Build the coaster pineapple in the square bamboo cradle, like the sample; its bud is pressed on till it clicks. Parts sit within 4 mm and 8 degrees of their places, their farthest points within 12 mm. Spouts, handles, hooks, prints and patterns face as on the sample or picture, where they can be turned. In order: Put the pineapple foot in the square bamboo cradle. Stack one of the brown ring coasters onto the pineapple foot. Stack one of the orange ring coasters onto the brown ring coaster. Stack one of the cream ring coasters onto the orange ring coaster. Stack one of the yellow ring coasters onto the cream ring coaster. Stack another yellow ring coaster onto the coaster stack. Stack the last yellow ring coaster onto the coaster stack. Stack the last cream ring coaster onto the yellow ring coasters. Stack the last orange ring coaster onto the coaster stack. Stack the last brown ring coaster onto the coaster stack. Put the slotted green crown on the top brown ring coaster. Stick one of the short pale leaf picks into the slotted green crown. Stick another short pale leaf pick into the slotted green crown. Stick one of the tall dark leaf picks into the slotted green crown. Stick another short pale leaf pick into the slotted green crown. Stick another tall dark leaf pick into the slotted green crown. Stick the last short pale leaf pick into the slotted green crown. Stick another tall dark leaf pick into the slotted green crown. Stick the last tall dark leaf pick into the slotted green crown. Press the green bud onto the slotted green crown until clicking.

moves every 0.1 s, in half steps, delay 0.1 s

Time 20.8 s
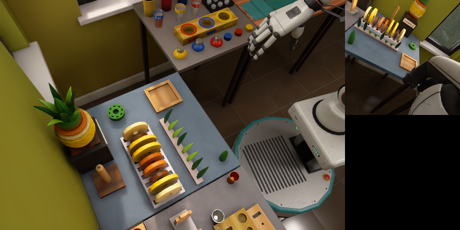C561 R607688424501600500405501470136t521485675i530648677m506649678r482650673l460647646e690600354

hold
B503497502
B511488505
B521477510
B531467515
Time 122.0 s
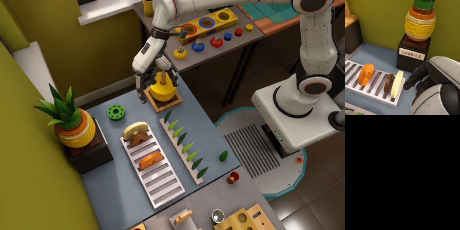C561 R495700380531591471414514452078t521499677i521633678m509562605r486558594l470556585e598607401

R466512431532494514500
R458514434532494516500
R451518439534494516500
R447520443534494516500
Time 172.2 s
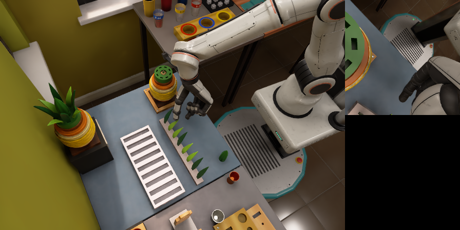C561 R519725371468583454578551536022t521536677i522597678m509562605r486557594l470556584e606603391

R481518492t500506500i500496500
R477520489t500506500i500496500
R477520489t500505500i500495500
R481518490500502502500t500505500i500495500
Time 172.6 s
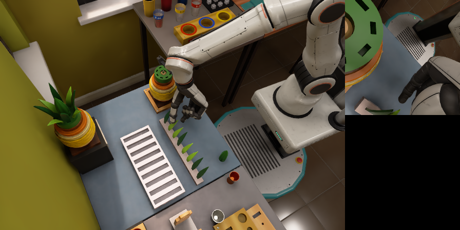C561 R515729369468583454578550536014t522542677i522594678m509561605r486557594l470556584e601605390

R483516490t500505500i500495500
R483516490t500505500i500495500
R485514492t499505500i500495500
R489510495t499505500i500495500
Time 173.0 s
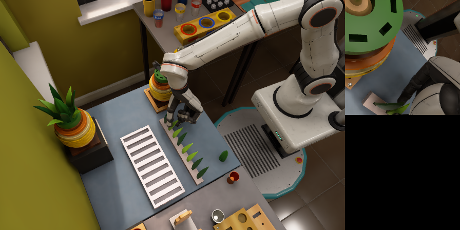C561 R510733366467583454578551536005t522548677i522587678m509561605r486557594l470556584e596607389

R494506497t500505500i501495500
Rt500505500i500495500
Rt500505500i500495500
Rt500501500i500494500
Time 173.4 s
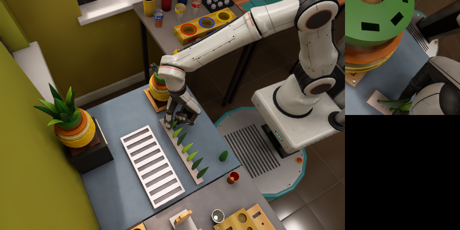C561 R509735366467582454578551536000t521554677i523580679m509561605r486557594l470556584e594609388

Ri501494500
Rt500504499i500498499
Rt501509497i501495497m500500499r500500498l500500499
Rt501514496i501491496m500500495r500500496l501500496
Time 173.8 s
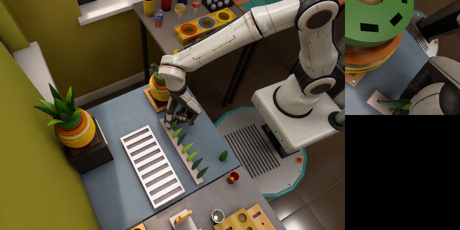C561 R509735366467582454578551536000t521555677i523577678m509562605r486557594l470556584e594609388

Rt501514495i502489496r500500496
Rm500500495r500500496l501501496
Rm500500496r499500496l501501496
Rm500500496r499500496
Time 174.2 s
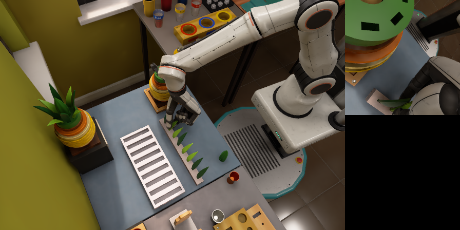C561 R509735365467582454578551536000t521556676i523576678m509562599r486557588l470556579e594609388

Rm500500496r500501496l500501497
Rm500500496r500501496l500501497
R504496502m500500496r500501496l500501497
R504488502m500500496l500501497
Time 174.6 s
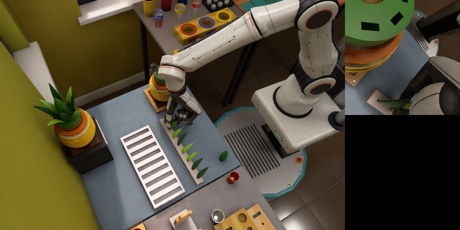C561 R509735365467582454578551536000t521556676i523576678m509562594r486558583l470558575e594609388

R504480502m500501497r499502498
R504472502
R504470502500498500500m500502498r500502499l500501499
R507456505502492500500r500502498
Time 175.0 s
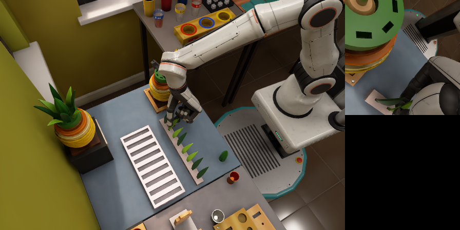C561 R510730366467582454578551536000t521557676i523576678m509563590r486559581l469559573e596608389

R511438507504484501500
R514416514506478501500
R513406524508472501500
R508400535508468503500
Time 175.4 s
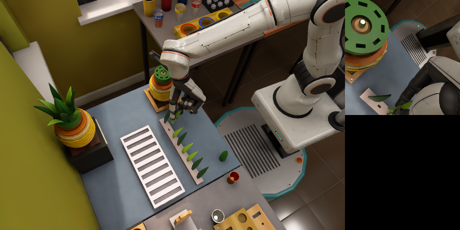C561 R512716368473584453572550547000t521557676i523576678m509565589r486561579l469560572e602604389

R502402545510466503500
R495410558510466503500
R487418571510464503500
R479434582509464505500
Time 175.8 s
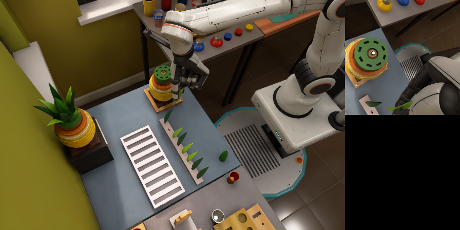C561 R512696379482586452557548567000t521557676i523576678m509565589r486561579l469560572e609601391

R472444589509466505500
R467458597507468507500
R467470599507468507500
R472492591507472507500
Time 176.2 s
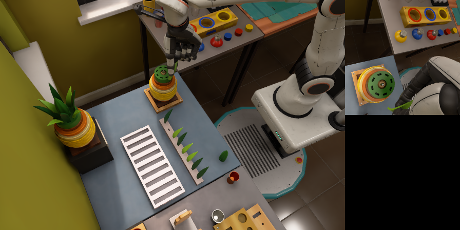C561 R507684399491588453536546581000t521557676i523576678m509565589r486561579l469560572e609602394

R474512579505478507500
R483522556503488504500
R492522529
R499514510
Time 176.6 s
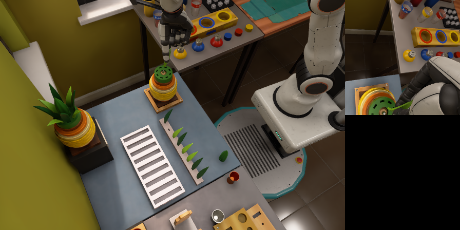C561 R502687414495589454523546586000t521557676i523576678m509565589r486561579l469560572e605603398

hold
Rt502513496
hold
hold
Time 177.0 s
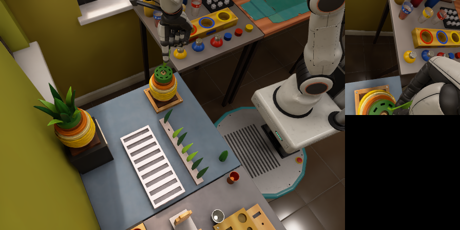C561 R502688414494589455523545586000t521557676i523576678m509565589r486561579l469560572e605603398

R506502503501500504500
R509504507501500508500
R511504509501500508500
R509502509501502506500
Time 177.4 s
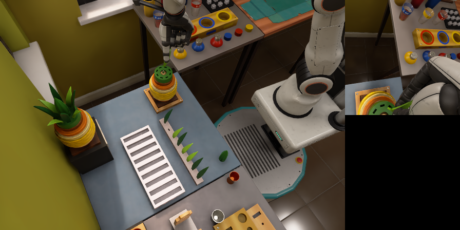C561 R503689416491589456521545587000t521557676i523576678m509565589r486561579l469560572e608602398

R506504503
R504506501
R504504499
R504504499
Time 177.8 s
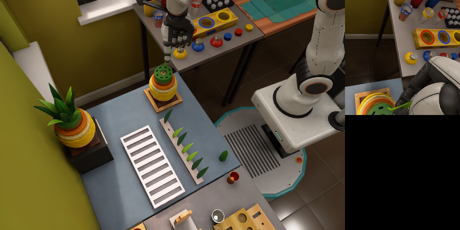C561 R504690416489589456521545587000t521557676i523576678m509565589r486561579l469560572e609602398

R504504499
R502504500
R500504500498500498500
R498504502497500494500
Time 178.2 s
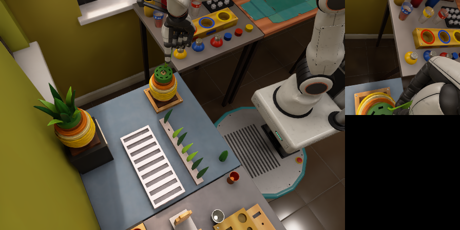C561 R504691416489589456521545587000t521557676i523576678m509565589r486561579l469560572e609601398

hold
R500500500
hold
hold
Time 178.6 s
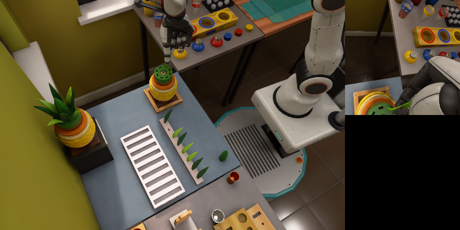C561 R504692416492589455522546586000t521557676i523576678m509565589r486561579l469560572e607602398

R496502501497498490500
R488506502494498481500
R484512502495498477500
R486510502495500479500
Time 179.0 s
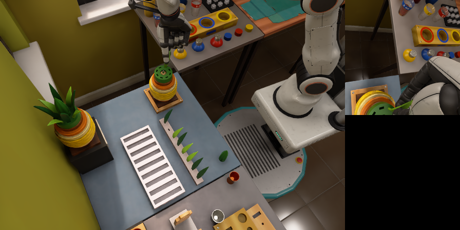C561 R502693416500588453526546585000t521557676i523576678m509565589r486561579l469560572e601605399

R492510501496500487500
R500510500
R504506501
hold
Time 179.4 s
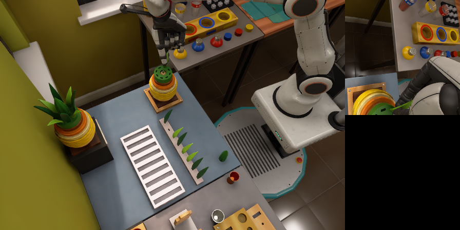C561 R501695416508587451529545584000t521557676i523576678m509565589r486561579l469560572e592610401

hold
hold
R502502498500496500500
R502504498500490500500
R502504500
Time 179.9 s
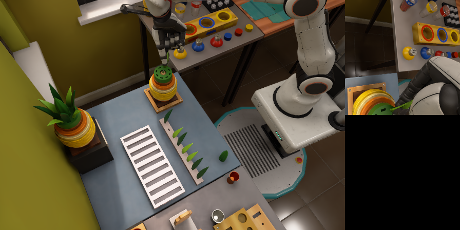C561 R501695416508587451528545585000t521557676i523576678m509565589r486561579l469560572e592610401

hold
R502504498
hold
hold
R504502497
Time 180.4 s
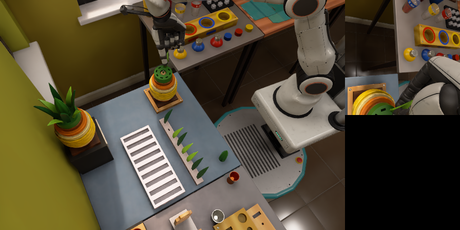C561 R501695417509587451526545585000t521557676i523576678m509565589r486561579l469560572e592610401

R507498495
Rt503513496
R502500496
hold
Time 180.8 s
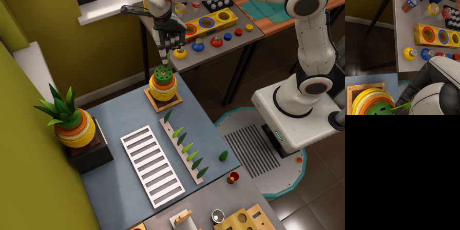C561 R502695416510587451526545585000t522557676i523576678m509565589r486561579l469560572e593609401

hold
hold
R502498498t502507498i501495498
Rt499500500i500499500
Rt500499500i500501500
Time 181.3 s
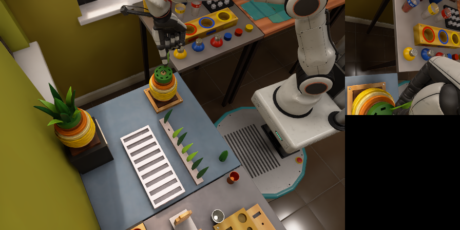C561 R502695416510587451526545585000t522556677i524577678m509565589r486561579l469560572e593609401

Rt500498500i500501500
Ri500502500
R504498501t500498500i499503500
R505490507t500491500i498509500m500497504r500498505l501498505
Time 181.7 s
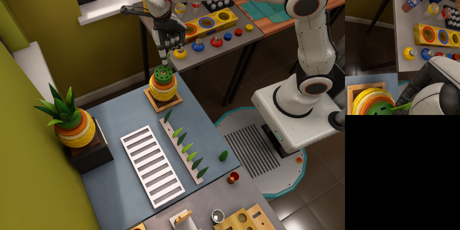C561 R502695416510587451526545585000t521554677i524578678m509564589r486561579l469560572e593609401

R506482515t500486500i498514500m500499505l500498504
R505476521t500485500i499516500m500499510r500496506l501497508
R507474525m500500507r500498507l500499505
R512468530r500499506l500500504
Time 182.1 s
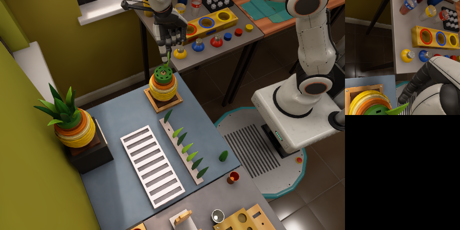C561 R502691419509587451526545585018t521539677i522594678m509562598r486557586l469556579e594609401

R519464525500502500500m500500503r500501505l501500502
R532478486500508500500m500500503r500500503l501500502
R546496441500514500500m499500503r500500503l501500502
R556510412498518500500m499500503l500499502
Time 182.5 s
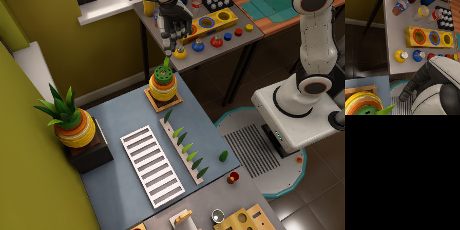C561 R509687417506586450531546583023t521536677i522598678m509562602r486557593l470557583e600605400

R559514405498518498500m500500503
R557518404498518498500
R555520404498520498500l501500501
R553524404496522498500
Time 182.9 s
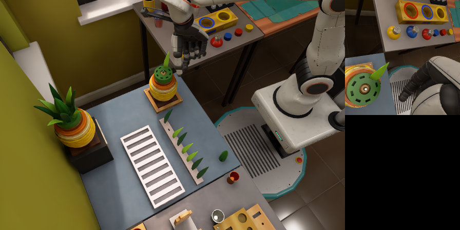C561 R520691396499586449543547578023t521536677i522598678m509562605r486557594l469556584e613600395

R549530403496522498500
R544540405496524498500
R540548404496528499500
R532554407494530499500
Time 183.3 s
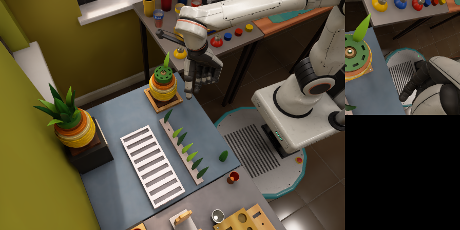C561 R528698378490585449555547569023t521536677i522598678m509562605r486557594l470556585e619599392

R528558411494530499500
R521566416494532499500
R516570419494532499500
R510572425494532499500
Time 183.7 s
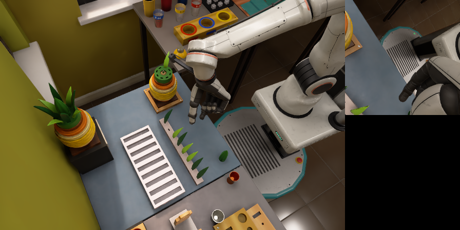C561 R532712359478584451569549553023t521536677i522598678m509562605r486557594l470556585e620599390

R506566438496530501500
R504550456496522501500
R501530474496512501500
R499512490
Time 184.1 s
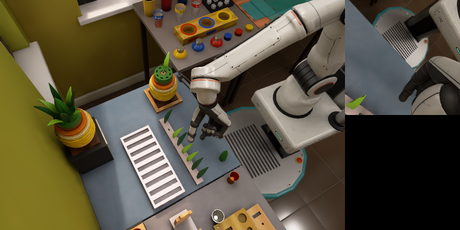C561 R533724347468583454578551538023t521536677i522598678m509562605r486557594l470556585e615600386

hold
R500498500498500500500
hold
hold
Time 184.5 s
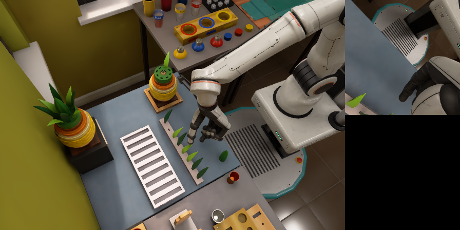C561 R533725346467582454578551536023t521536677i522598678m509562605r486557594l470556585e614600386

R502500502
R500500502
R492508497
R483516492t500503500i499498500
R477522489t500506500i499496500
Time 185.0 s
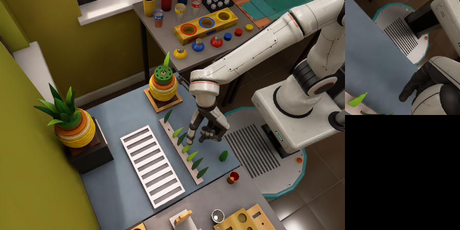C561 R531727345468582454578551536022t521537677i522597678m509562605r486557594l470556585e612601385

R475522489
R475524487t500505500i500495500
R475522487t500504500i500495500
R479518489t500504500i500495500
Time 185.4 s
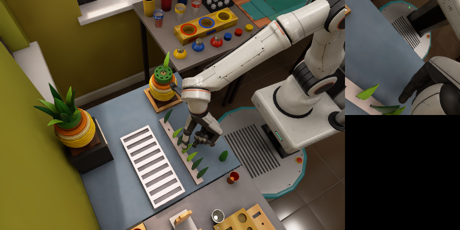C561 R526732342468583454578551537013t521543677i521593678m509562605r486557594l470556585e606603383

R485514492t500505500i500495500
R492508497t500505500i501495500
R498502500t500505500i501495500
Rt500505500i501495500
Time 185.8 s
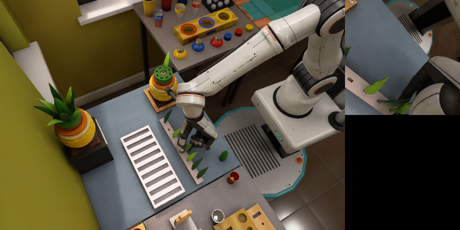C561 R523735341468583454578551536004t521549677i522587678m509562605r486557594l470556585e601606381

Rt500505500i500495500
Rt500505500i500495500
Rt500505500i501495500
Rt500500499i501495500
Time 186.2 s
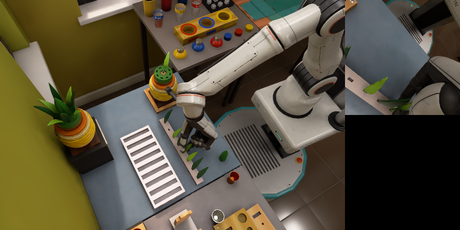C561 R523735341467582454578551536000t522554677i523580678m509562605r486557594l470556585e601605381

Ri501495500
Rt500504499i500498499
Rt501510498i501495497m500500498r500500497l500500498
Rt501514496i501491496m500499495r500500496l501500496
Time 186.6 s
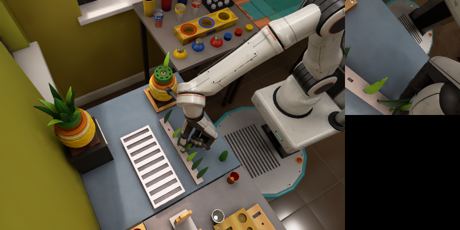C561 R523735341467582454578551536000t521555677i523576678m509562605r486557594l470556585e602605381

Rt501514496i501489496r500500496
Rm500500495r500500496l501501496
Rm500500495r500500496l501501496
R502498502m500500496r500500496
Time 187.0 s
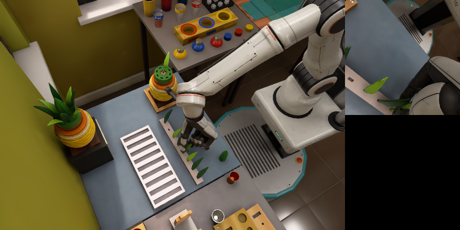C561 R523735341467582454578551536000t521556677i523576678m509562599r486557588l470556579e601605381

R504490502m500500496r500501496l500501497
R504480502m500500496r500501496l500501497
R504474502
R504470502500498500500i502489496m500501496r499501497l500501497
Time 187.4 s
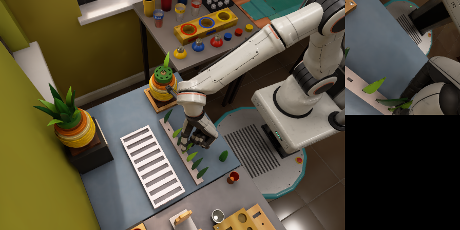C561 R523732341467582454578551536000t521557677i523577678m509562593r487557583l470558575e603605381

R504464502502490500500
R505456505502480500500
R507444505502470500500m500501498r500502499l500501499
R507434507502464500500
